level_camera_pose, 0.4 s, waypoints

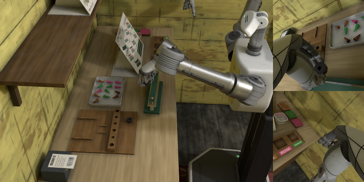R 342 858 1953, 0 100 0, -31 0 95, 104, tips 9 -10 133, 25 112 135, 7 113 135, -11 113 131. L 51 1035 1407, 0 100 0, 91 0 41, 26, tips 15 -28 134, 26 -70 135, 7 -70 135, -11 -47 60. Base. Camera 1189, 0 61 79, 100 0 0
R586714738500600500469500595104t500500500i500500500m500500500r500500500 L513759602500600500591500541026t500500500i500500500m500500500r500500500 B500500500

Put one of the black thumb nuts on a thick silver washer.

L525759635500600500587500549011t501487497i499507498m500506498r500501500
